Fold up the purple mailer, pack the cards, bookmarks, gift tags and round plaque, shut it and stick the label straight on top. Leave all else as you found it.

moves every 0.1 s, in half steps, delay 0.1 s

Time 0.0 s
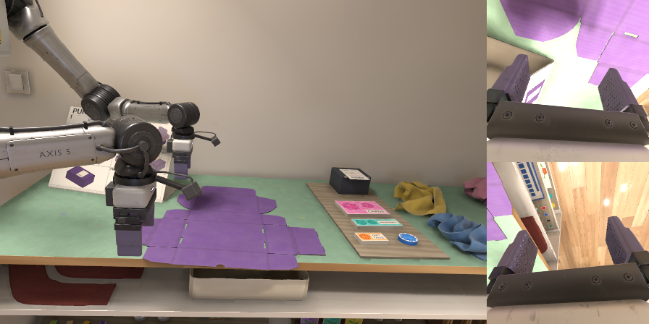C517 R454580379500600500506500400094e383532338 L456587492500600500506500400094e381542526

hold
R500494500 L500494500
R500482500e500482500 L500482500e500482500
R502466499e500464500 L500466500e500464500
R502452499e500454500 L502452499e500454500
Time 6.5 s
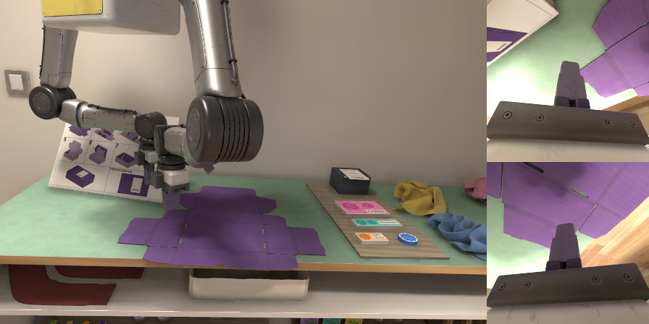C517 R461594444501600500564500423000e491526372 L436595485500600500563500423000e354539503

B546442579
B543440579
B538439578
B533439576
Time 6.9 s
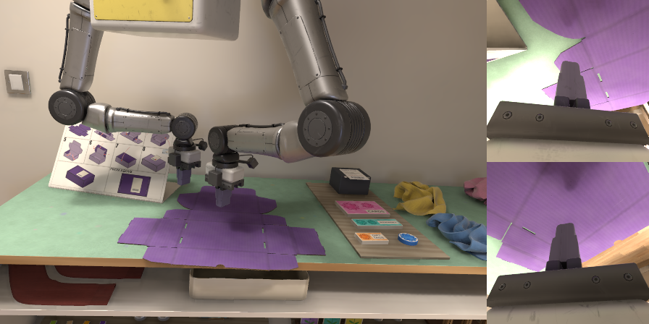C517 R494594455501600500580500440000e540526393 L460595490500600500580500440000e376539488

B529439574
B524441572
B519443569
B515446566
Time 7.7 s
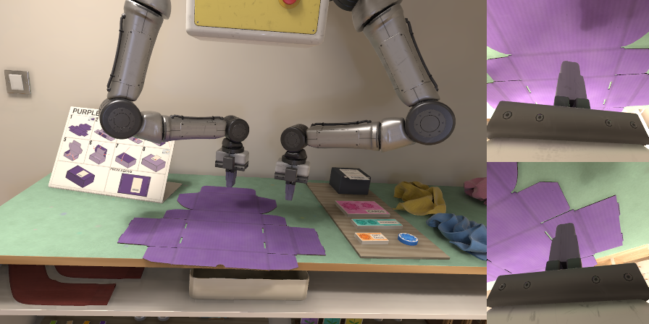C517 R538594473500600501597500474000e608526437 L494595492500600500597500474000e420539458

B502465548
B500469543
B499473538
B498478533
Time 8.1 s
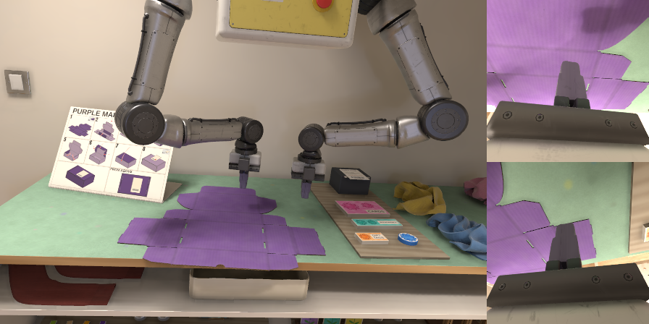C517 R552594479500600500600500490000e625526453 L505595491500600500599500490000e436539447

B498482528
B499485523
B499489517
B498492512
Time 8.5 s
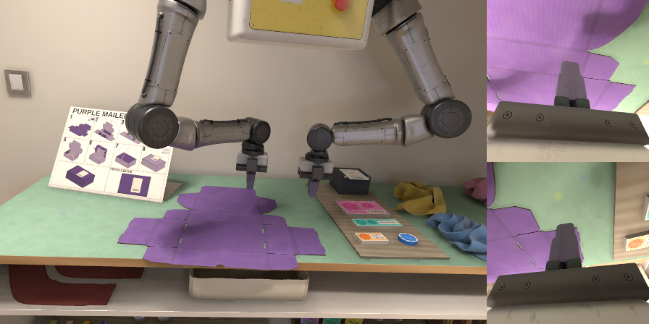C517 R557594482500600501600500498000e633526463 L510595490500600500600500498000e445539440

B499496507
hold
hold
hold
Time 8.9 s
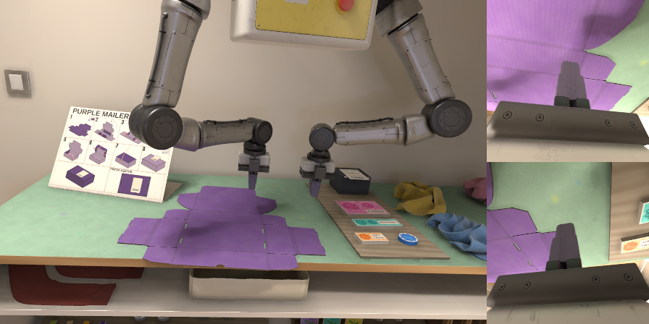C517 R558594483500600501600500500000e635526466 L510595490500600500600500500000e448539438

hold
hold
hold
R491506498 L473506495
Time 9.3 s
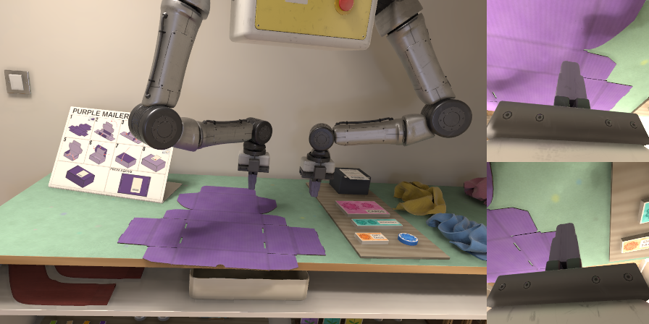C517 R558594483500600500600500500000e635526466 L511595490500600500600500499000e448539438

R483514495 L441510489
R472522489 L407516483
R469528487 L395520481
R463532487 L387520480
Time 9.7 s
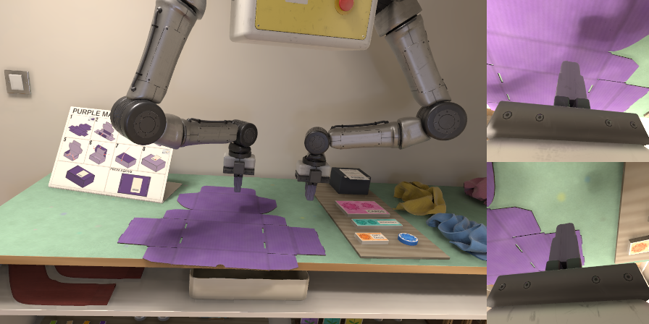C517 R555597482500600500600500500000e632528465 L499597488500600500600500500000e439536435

R459534485 L385520481e411450480
R463534487 L385522481e416448485
R470532489 L385522481e422446486
R480530493 L386520478e428444485
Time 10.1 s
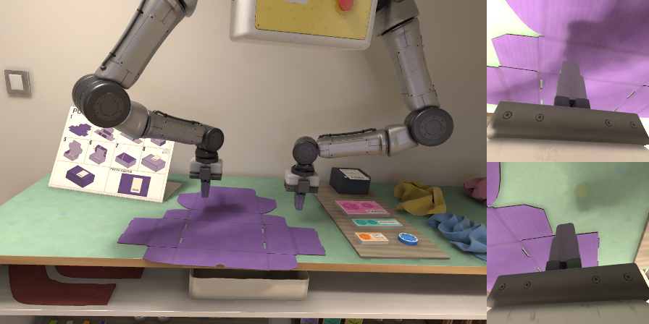C517 R546605478500600500600500500000e623532463 L472602483500600500600500499000e420526430

R485526495 L386520478e435442488
R491524498 L392522479e444446494
R495522497 L403524483
R498524498 L433530488500498500500
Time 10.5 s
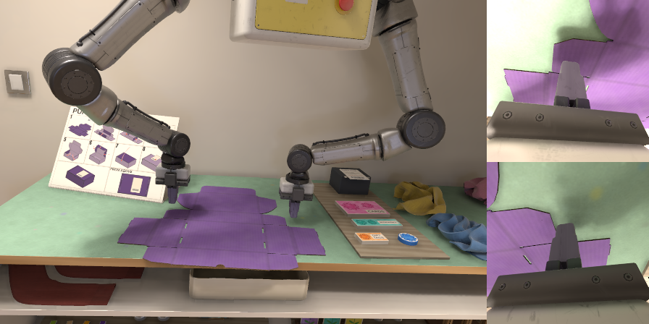C517 R543611477500600500600500500000e618534462 L448607479500600500600500499000e406514428

R500524500 L462538493
R502524502 L485544497
R502520502 L496542501
R500512500 L500526500
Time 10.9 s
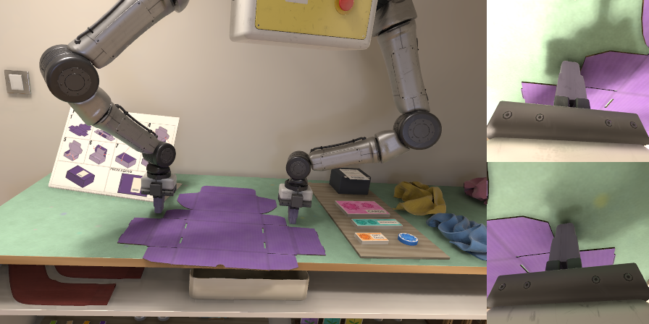C517 R543616477500600500600500500000e616535463 L440615477500600500600500500000e405512429

hold
hold
R492504499 L506504499
R486504499 L514502497
R482502499 L518502497
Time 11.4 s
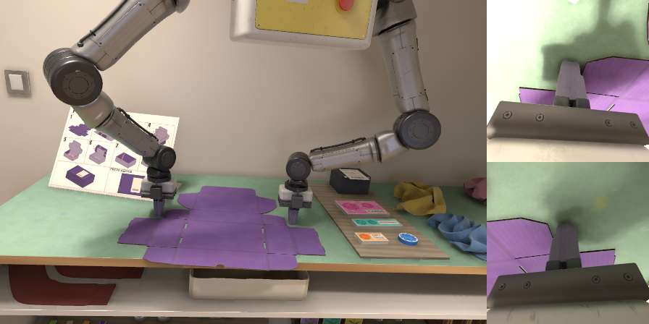C517 R543616477501600500600499500000e615535463 L441616477500600500600500500000e406514429

R482502499 L516502497
R490498500 L510498498
R498494500 L511494502
R514494508500504500500 L522494522500504500500
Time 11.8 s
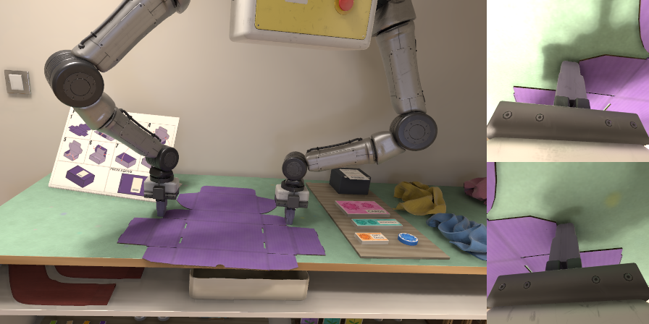C517 R541616477501600500600499500000e613536463 L443616477499600500600501500000e407515429

R530496519500508500500e528492511 L539496546500508500500
R546498528500510502500 L557498565502512498500
R550498529500512502500 L562498572502512498500
R546498526500512502500 L557498567500512498500
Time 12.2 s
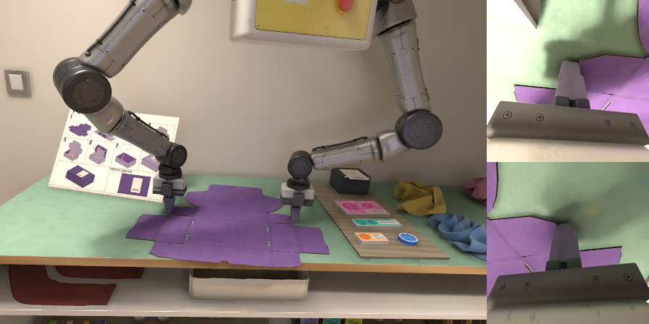C517 R547616480501600500600499495000e619534464 L449616485499600500600501495000e410519433

R537496524500510502500 L547498554500510498500
R519486513 L530488531
R501476504 L518474511
R486466501 L514464499
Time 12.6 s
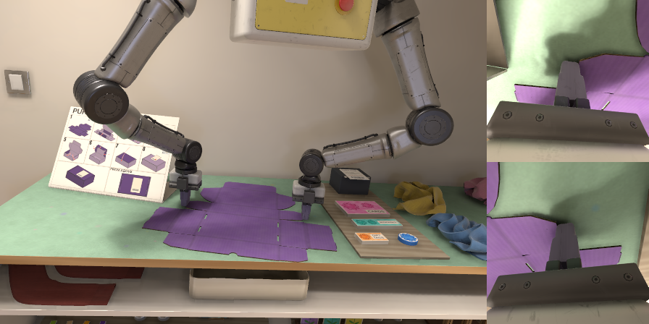C517 R555614485501600500599499488000e625531465 L458615496499600500599501488000e416525441

R482460501 L518462497
R482468503 L518468497
R488482502 L512482498
R508508499e507498507 L492510501
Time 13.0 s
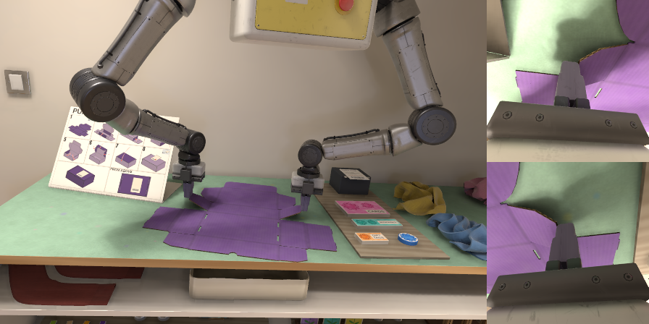C517 R553607485501600500599499488000e626531464 L460607496499600500599501488000e414524440

R526532497e514494510 L474532503
R526544497 L478544502
R512542498500500500500 L488542502
R502526500 L498526500
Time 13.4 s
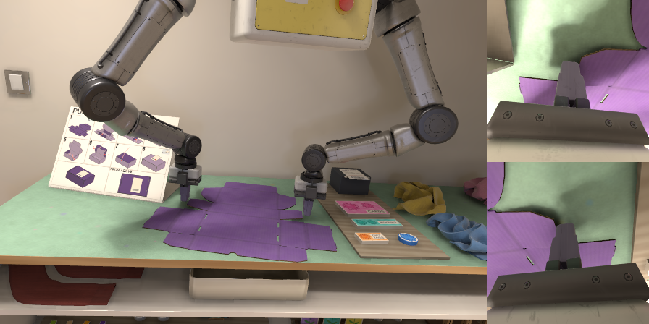C517 R556612485500600500599500488000e627530465 L457612497500600500599500489000e414524441

L498508500
hold
hold
R494500499 L506500499
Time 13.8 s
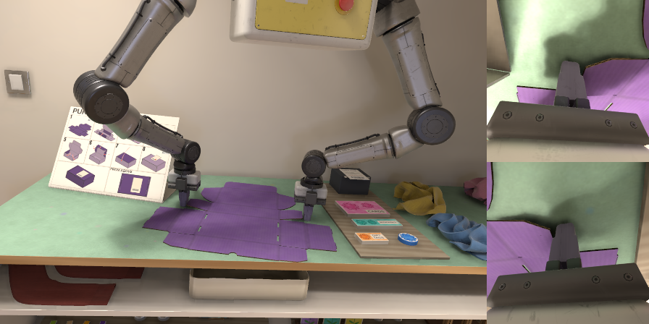C517 R557616485500600500599500488000e626531465 L457616497500600500599500488000e416525441

R486498501 L514496497
R482482501501500508500 L518482497499500494500
R482464501503500516500 L518466497497500484500
R474454501502500524500 L528456497498500476500e471478499
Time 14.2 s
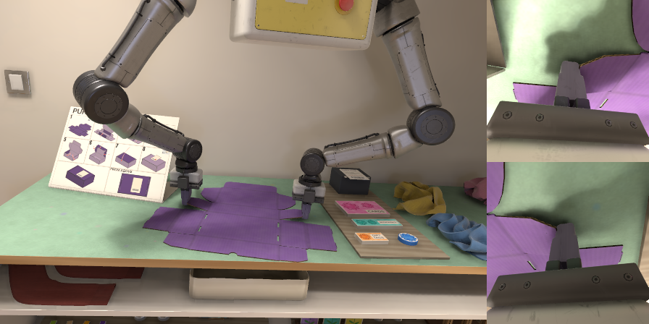C517 R555614485499600501599501488000e626531465 L458614496501600500599499488000e416525441

R464454503503500526500 L536454495497500474500
R454458504503500526500 L546458494497500474500
R446466504502500524500 L554464494498500476500
R440478505501498516500e477516506 L562478493499500484500
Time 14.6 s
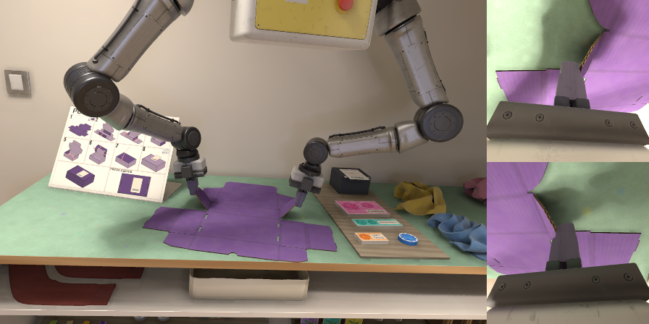C517 R546604486479598503597521488000e630529464 L466604495520598498597479488000e411521440

R436490508e459524510 L564490492
R433508510500500502500e442530507 L568508492
R432522508e434530504 L566522492
R442536507499500494500e432528505 L560536493501500506500
